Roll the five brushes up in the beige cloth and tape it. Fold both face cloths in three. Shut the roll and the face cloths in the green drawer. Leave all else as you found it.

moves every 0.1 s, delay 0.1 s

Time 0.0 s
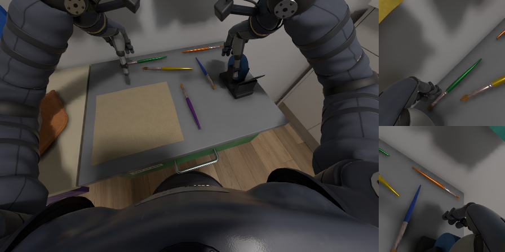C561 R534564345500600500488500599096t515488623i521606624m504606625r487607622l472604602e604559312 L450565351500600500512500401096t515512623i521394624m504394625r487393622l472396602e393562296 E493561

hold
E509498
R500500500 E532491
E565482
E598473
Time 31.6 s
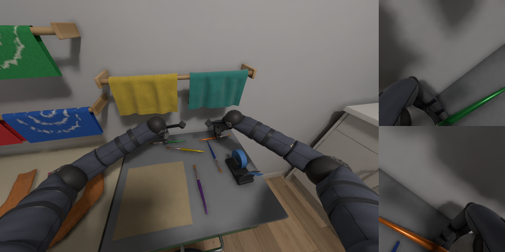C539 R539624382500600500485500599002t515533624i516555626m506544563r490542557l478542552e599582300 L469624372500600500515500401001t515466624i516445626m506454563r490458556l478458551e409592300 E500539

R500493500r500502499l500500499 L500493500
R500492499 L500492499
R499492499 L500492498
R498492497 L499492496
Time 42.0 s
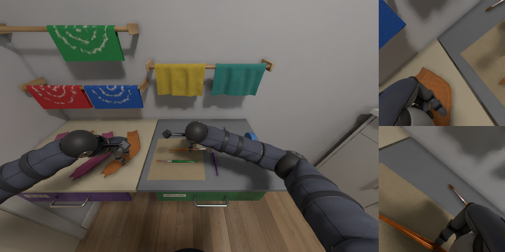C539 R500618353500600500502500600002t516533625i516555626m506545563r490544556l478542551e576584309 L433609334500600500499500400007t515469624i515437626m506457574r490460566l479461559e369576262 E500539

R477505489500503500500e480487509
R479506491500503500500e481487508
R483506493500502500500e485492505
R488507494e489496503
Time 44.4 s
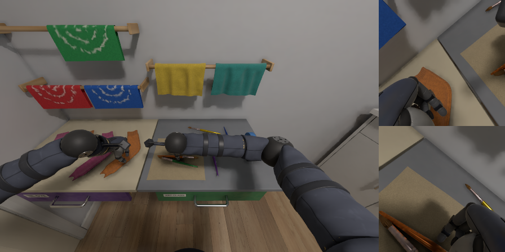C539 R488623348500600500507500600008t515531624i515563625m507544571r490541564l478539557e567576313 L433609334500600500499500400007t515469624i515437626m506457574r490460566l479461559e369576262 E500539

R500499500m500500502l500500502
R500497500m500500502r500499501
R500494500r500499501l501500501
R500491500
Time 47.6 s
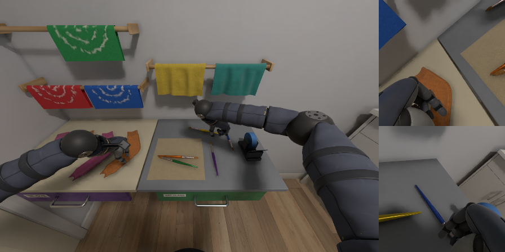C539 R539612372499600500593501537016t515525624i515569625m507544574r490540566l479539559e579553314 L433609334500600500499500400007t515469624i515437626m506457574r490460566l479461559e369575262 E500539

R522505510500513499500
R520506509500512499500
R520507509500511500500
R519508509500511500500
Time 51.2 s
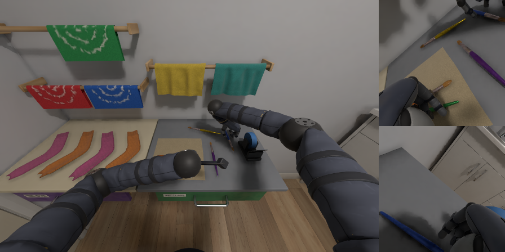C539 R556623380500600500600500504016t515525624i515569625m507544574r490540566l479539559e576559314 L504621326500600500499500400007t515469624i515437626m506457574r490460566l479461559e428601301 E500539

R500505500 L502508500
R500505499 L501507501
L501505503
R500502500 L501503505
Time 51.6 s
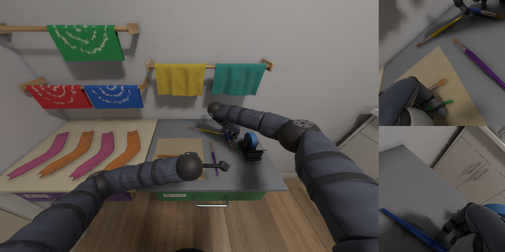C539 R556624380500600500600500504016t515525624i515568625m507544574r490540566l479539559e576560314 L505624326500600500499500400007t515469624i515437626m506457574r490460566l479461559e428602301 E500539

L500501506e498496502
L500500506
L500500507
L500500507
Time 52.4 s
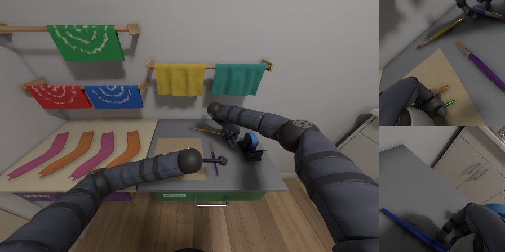C539 R556625380500600500600500504016t515525624i515568625m507544574r490540566l479539559e576560314 L505624332500600500499500400007t515469624i515437626m506457574r490460566l479461559e428600302 E500539

L500500504
L500500503
Ri500501501
hold
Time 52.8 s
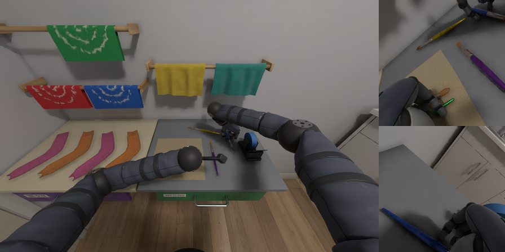C539 R556625380500600500600500504016t515525624i515569625m507544574r490540566l479539559e576560314 L505624333500600500499500400007t515469624i515437626m506457574r490460566l479461559e427600302 E500539

hold
hold
Rt500502500i500497500
Rt499504500i500494500
Ri500493499
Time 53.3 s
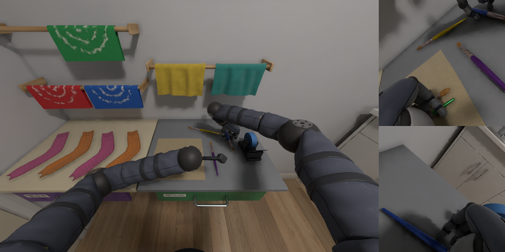C539 R556624380500600500600500504015t515526624i515568626m507544574r490540566l479539559e576560314 L505624334500600500499500400007t515469624i515437626m506457574r490460566l479461559e427600302 E500539

Rt500504500i501492499
Rt500504500i501493499
hold
Rt500503500i500496500
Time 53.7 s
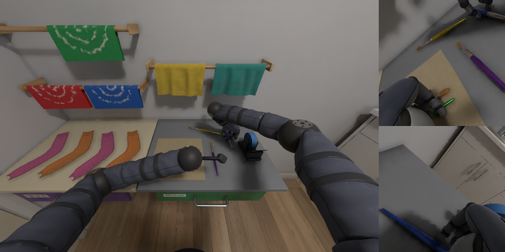C539 R556625380500600500600500504006t515531624i516560625m507544574r490540566l479539559e576560314 L505624333500600500499500400007t515469624i515437626m506457574r490460566l479461559e427600302 E500539

Rt500504500i500497500
Ri500496500
Rt501500500i500499500
Rt501504498i501495498
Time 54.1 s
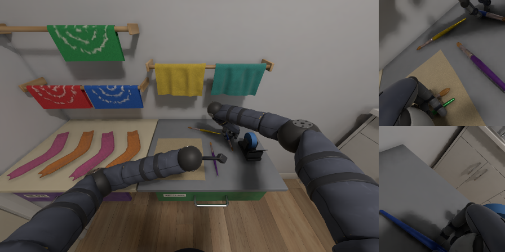C539 R556625380500600500600500504002t515533624i516557626m507544574r490540566l479539559e576560314 L505624333500600500499500400007t515469624i515437626m506457574r490460566l479461559e427600302 E500539

Rt501508497i502491496m500500497r500500497l500500498
Rt501511497i502489496
Ri501491497m500500497r500500497l501500497
Rm500500497r500500497
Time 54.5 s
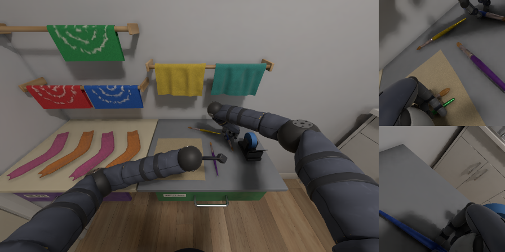C539 R556625380500600500600500504001t515534624i516555625m507544571r490540563l479539557e576560314 L505624333500600500499500400007t515469624i515437626m506457574r490460566l479461559e427600302 E500539

Rm500500497l501501498
Rm500500497r500500497l500500498
hold
Rm500500497r500500497l500500498
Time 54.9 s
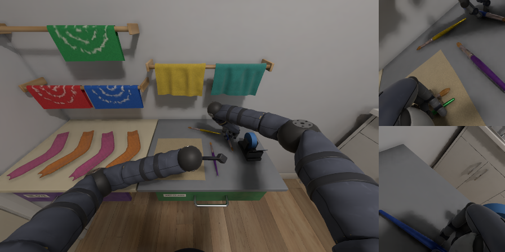C539 R556625380500600500600500504001t515534624i516556625m507544568r490540560l479540554e576560314 L505624333500600500499500400007t515469624i515437626m506457574r490460566l479461559e427600302 E500539

hold
R500500500m500500497r500501498l500501498 L500499500
R500498500 L500497500
R500495500m500501498 L500495499
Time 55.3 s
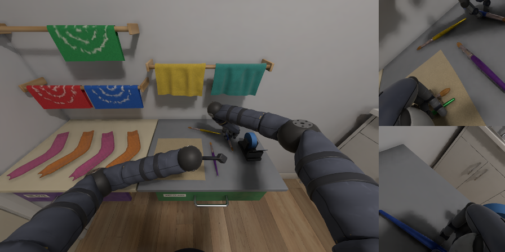C539 R556624380500600500600500504000t515534624i516556625m507544564r490541557l479540552e576560314 L505623333500600500499500400007t515469624i515437626m506457574r490460566l479461559e428600302 E500539

R500492500t501510497i502490497m500501498r499501499l500501499 L499493497
R499491499 L497491496
R498490499 L494490497
R495489499r500502499 L486488498
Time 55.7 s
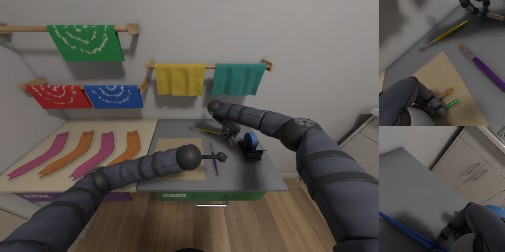C539 R556621379500600500600500504000t515535624i517555625m507545563r490542557l478541551e576558314 L503620332500600500499500400007t515469624i515437626m506457574r490460566l479461559e427599302 E500539

R492489498t501511497i501490496 L478486498
R489490497 L472486498e474492497
R488491496500499500500 L468486498
R486493495500497500500t499496502i499504502m500499506r500498505l501499504 L466489499
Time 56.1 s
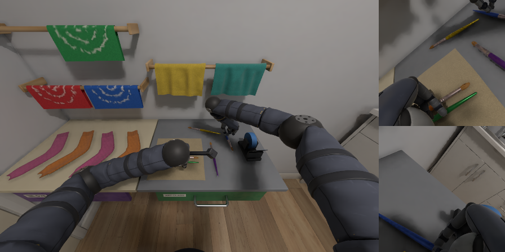C539 R552617378500600500600500505000t516540623i517551624m507545563r490543556l478541551e575556314 L492614332500600500499500400007t515469624i515437626m506457574r490460566l479461559e417596301 E500539

R485495494500496500500t500500502i500501502m499499512r500497510l501498508 L465492500
R484497494500495500500t500501501 L465495500
R484499493500494500500t500505500i500497500 L464496501
R483500493500493500500t500504499i500496499m500500501 L464497501
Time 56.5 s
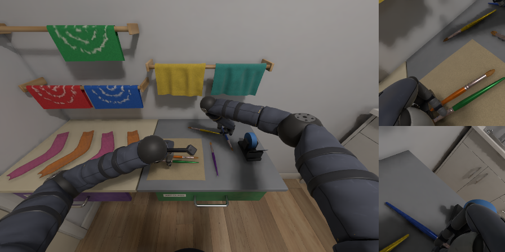C539 R545615376500600500599500512000t515539625i517553626m506544574r490540566l479539559e574555315 L477611332500600500499500400007t515469624i515437626m506457574r490460566l479461559e402594295 E500539

R489500495500495500500t500508497i501492497m500500498r500500499l500500499e496490501 L475498501e481496487
R496499498t500507498m500500497r500500497l500500497 Le489495495
Rt501505499i501495499m500500497
Rt501505499m500500497r500500497l500500498 L501500500
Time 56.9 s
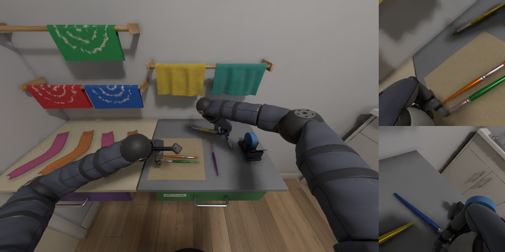C539 R542615375500600500599500517000t515540625i517551625m506544571r490540563l479539557e573552315 L470611332500600500499500400007t515469624i515437626m506457574r490460566l479461559e396592291 E500539

Rm500500497r500501498l500501498
Rr500501498
Rt500502499i500498500
Rt500491502i499513503
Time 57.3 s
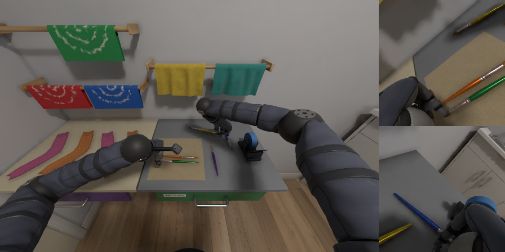C539 R542615375500600500599500517000t515541625i517552626m506544569r490541561l478540555e573552315 L470611332500600500499500400007t515469624i515437626m506457574r490460566l479461559e396592291 E500539

Rt500475503i498531503m500500502r500500502l501499501
Rt501463502i499544500m500500505r500499503l500500502
Rt501460497i500539496m500500505r500498503l500500503
Rt500470495i500522496r500499503
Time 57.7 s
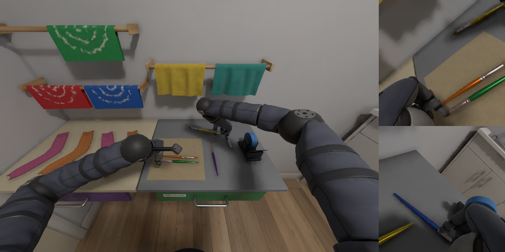C539 R542615375500600500599500517049t516505627i515594627m506544573r490540564l478540557e573552315 L470611332500600500499500400007t515469624i515437626m506457574r490460566l479461559e396592291 E500539

Ri500511497l500500502
hold
Ri500502499r500501501l500499501
Rt500512501i500492501l501499501 L499499500
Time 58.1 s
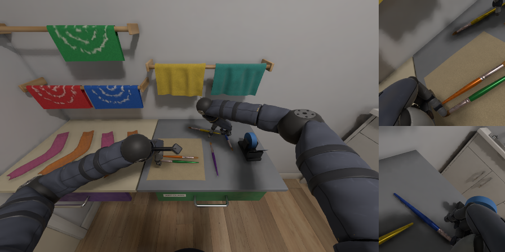C539 R542615375500600500599500517071t515488623i515604624m506544574r490540566l478540559e573552315 L470611332500600500499500400007t515469624i515437626m506457574r490460566l479461559e396592291 E500539

R501500500t500516500i500488501 L497499500
R502500501t500516496i500490500 L494499500
R503500502t500512489i500494498 L490500500
R504501502500501500500t501512484i500491488 L487499500
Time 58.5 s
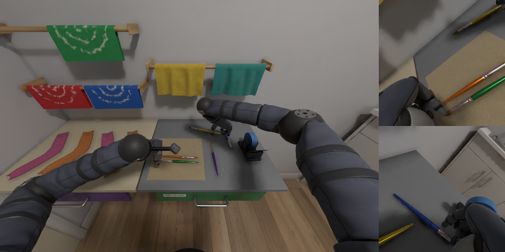C539 R543615375500600500599500517044t515508619i515590625m506544574r490540566l479539560e573553315 L467611332500600500499500400007t515469624i515437626m506457574r490460566l479461559e394591289 E500539

R505501502t501511487i500488482 L486499501
R505501502t501513493i501490485 L486499501
R505500502t501510498i501491493 L486499500
R505500502500501500500t500504499i501490498 L486498500
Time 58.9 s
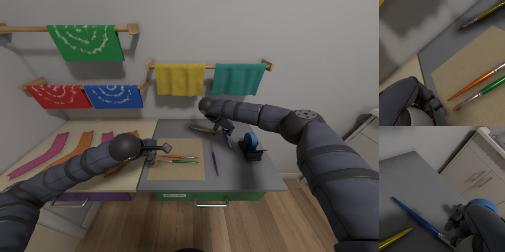C539 R545616376500600500599500516022t517523607i516575608m506544574r490540566l479539560e574553315 L461610332500600500499500400007t515469624i515437626m506457574r490460566l479461559e388590285 E500539

R505500503i501495500 L485499501
R505501503t500502500i500495500 L485499501
R505501502t500499500i500496500 L486499500
R504501502500501500500t501502500 L486498500
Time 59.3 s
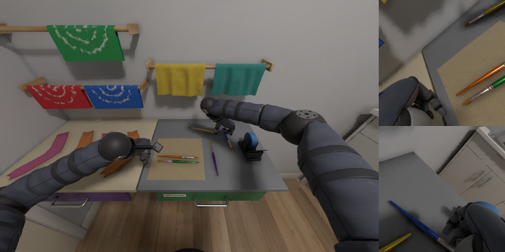C539 R547616377500600500599500515016t517525606i517568608m506544574r490540566l479539560e575553314 L455610333500600500499500400007t515469624i515437626m506457574r490460566l479461559e383588280 E500539

R504500502t500503500 L485499501
R504500502t500499500 L485499501
R505501503t500502499i501496499m500500499r500500499l500500499 L486499500
R505501503500501500500t500499500i500499500m500500501r499500500l500499500 L486498500
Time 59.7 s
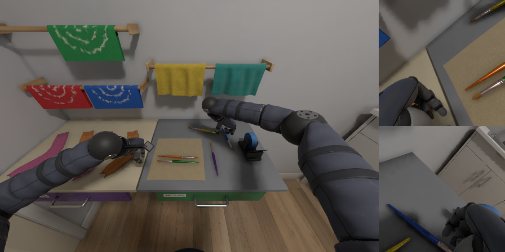C539 R549616378500600500599500514014t517525606i517565608m506544574r490540566l479539559e575553314 L449609333500600500499500400007t515469624i515437626m506457574r490460566l479461559e378585275 E500539

R505501502t500503499i500498499m500500499r500500499l500500499 L486499500
R504502501500501500500t500501500i499502500m500500501r500500501l500500501 L488499501
R504503501 L489500500
R503504501 L490500500
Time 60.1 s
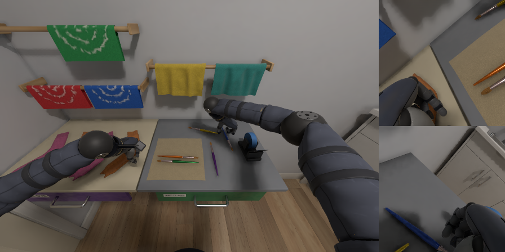C539 R551617379500600500599500512012t517528606i517566607m506544574r490540566l479539560e576554314 L443609333500600500499500400007t515469624i515437626m506457574r490460566l479461559e375582270 E500539

R503504501500501500500 L491500501
R503504500 L492499501
R502505500 L492500500
R502505500500501500500 L492500500
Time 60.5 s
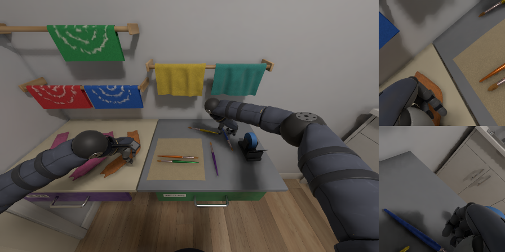C539 R552619379500600500599500512013t517528606i517566607m506544574r490540567l479539560e576555314 L440609333500600500499500400007t515469624i515437626m506457574r490460566l479461559e372580267 E500539

R502505500 L492500500
R502505500 L492500500
R503505501 L491500500
R503504500500501500500 L492500500
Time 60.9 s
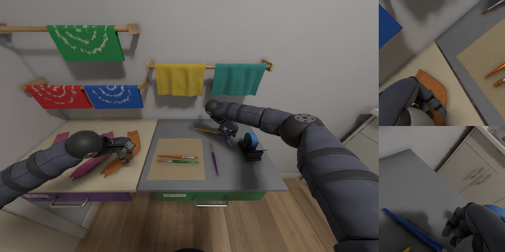C539 R553621379500600500599500511013t517528606i517566607m506544574r490540567l479539560e576556314 L436609334500600500499500400007t515469624i515437626m506457574r490460566l479461559e370578264 E500539

R502504500 L492500500
R502504500 L493500501
R501503500 L496500500
R501502500 L498500500
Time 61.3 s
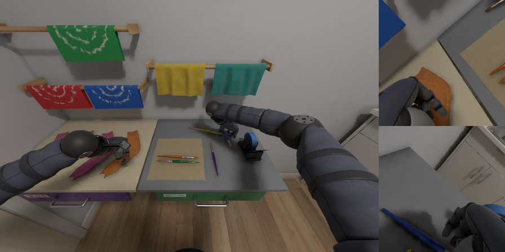C539 R554623379500600500600500510013t517528606i517566607m506544574r490540567l479539560e576557314 L433609334500600500499500400007t515469624i515437626m506457574r490460566l479461559e369577262 E500539

L499499500
R500500500500501500500
hold
hold
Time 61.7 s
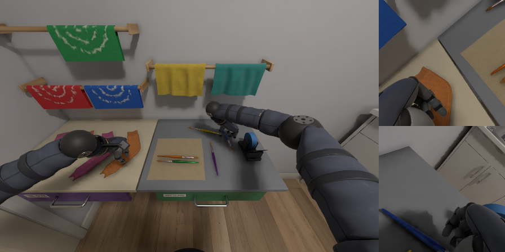C539 R554623379500600500600500509013t517528606i517566607m506544574r490540567l479539560e575557314 L433609334500600500499500400007t515469624i515437626m506457574r490460566l479461559e369577261 E500539

R500501500
R500503500
R500505500
R500506499
R500507499
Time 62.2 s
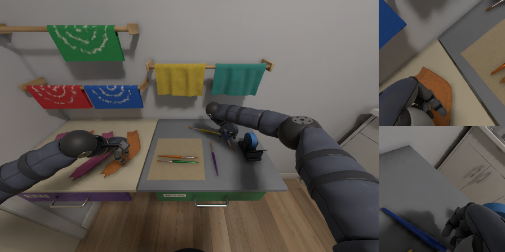C539 R554625380500600500600500509013t517528606i517566607m506544574r490540567l479539560e575558314 L433609334500600500499500400007t515469624i515437626m506457574r490460566l479461559e369577261 E500539

R500507500
R500507500
R500507499
R500506499
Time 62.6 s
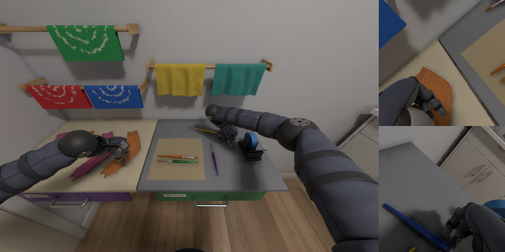C539 R554628379500600499600500509013t517528606i517566607m506544574r490540567l479539560e575560314 L433609334500600500499500400007t515469624i515437626m506457574r490460566l479461559e369577261 E500539

R500504500
hold
hold
hold
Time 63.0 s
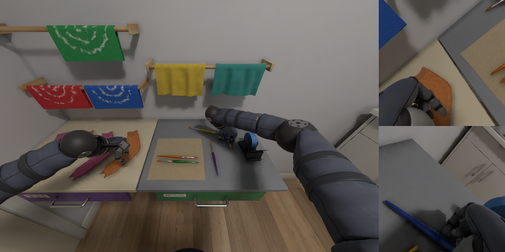C539 R554629379500600500600500509013t517528606i517566607m506544574r490540567l479539560e575560314 L433609334500600500499500400007t515469624i515437626m506457574r490460566l479461559e369577261 E500539

Rt501504500i501495500
hold
Rt500504500
Ri500495500
Rt500502500
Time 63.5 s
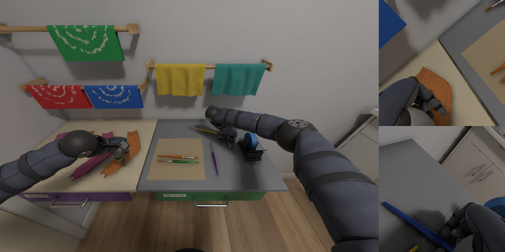C539 R554629379500600500600500509005t517532606i518561608m506544574r490540567l479539560e575560314 L433609334500600500499500400007t515469624i515437626m506457574r490460566l479461559e369577261 E500539

Rt500502500i500495500
Rt500503500i500495500
Rt500501500i500499500
Rt500501499i500498499m500500499r500500499l500500499
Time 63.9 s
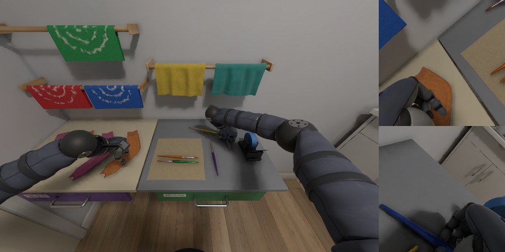C539 R554629379500600500600500509002t517534607i518557608m506544574r490540567l479539560e575560315 L433609334500600500499500400007t515469624i515437626m506457574r490460566l479461559e369577262 E500539

Rt501502498i501497497m500500497r500500497l501500497
hold
Rt501504499i501496498m500500497r500500497l501500497
Rt500503499m500500497r500500497l500500497
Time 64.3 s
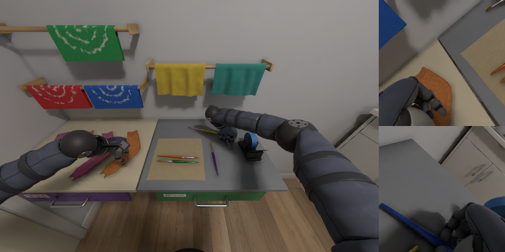C539 R554629379500600500600500509001t518534606i519557607m506544571r490540563l479539557e575560314 L433609334500600500499500400007t515469624i515437626m506457574r490460566l479461559e369577261 E500539

Rm500500497r500500497
Rm500500497r500500497l500500498
R500499500
R500498500m500500497r500501498l500501498
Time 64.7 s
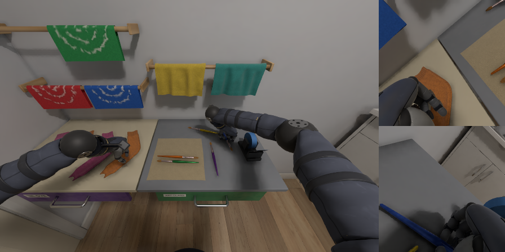C539 R554629379500600500600500509001t518534606i519557607m506544567r490540560l479539554e575560314 L433609334500600500499500400007t515469624i515437626m506457574r490460566l479461559e369577261 E500539

R500495500
R501493500
R501492500i500497499m500501499r500501499l500501499
R500492499
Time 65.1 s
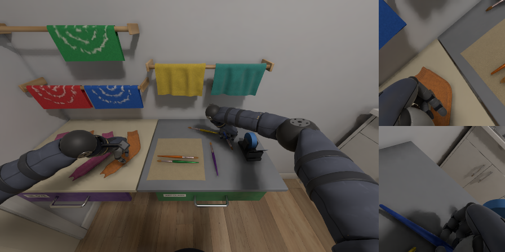C539 R554627379500600500600500509001t518534606i519557607m506544565r490541559l478540553e575559314 L433609334500600500499500400007t515469624i515437626m506457574r490460566l479461559e369577261 E500539

R500492499
R500492500t500504498i501496498r499501499
R500493500
R500495500
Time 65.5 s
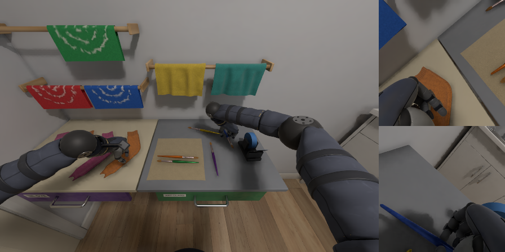C539 R554623379500600500600500509001t518534606i519556608m506545565r490542557l478541552e576557314 L433609334500600500499500400007t515469624i515437626m506457574r490460566l479461559e369577261 E500539

R500497500
R500498500
hold
hold
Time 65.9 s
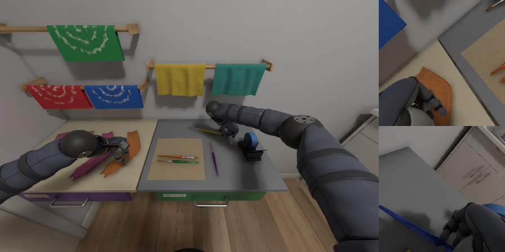C539 R554622379500600500600500509001t518534606i519556608m506545565r490542557l478541552e576557314 L433609334500600500499500400007t515469624i515437626m506457574r490460566l479461559e369577261 E500539

hold
R496498499
R491496497500499500500
R484494495500497500500
R478493493500495500500
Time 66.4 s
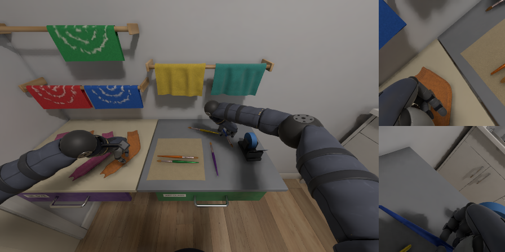C539 R550621378500600500599500511001t518534606i519556608m506545565r490542557l478541552e575556315 L433609334500600500499500400007t515469624i515437626m506457574r490460566l479461559e369577261 E500539

R474494490500493500500
R472496488500490500500
R473497488500488500500
R474498488500486500500
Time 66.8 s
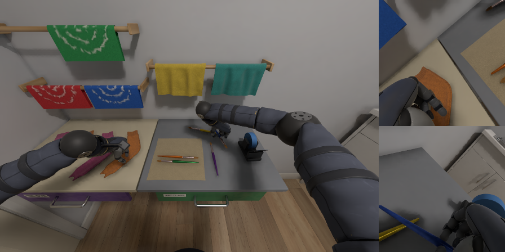C539 R538619374500600500597500525001t518534606i519556608m506545565r490542557l478541552e572554315 L433609334500600500499500400007t515469624i515437626m506457574r490460566l479461559e369577261 E500539

R477500488500485500500
R479501489500484500500
R482501490500484500500
R483501490500483501500
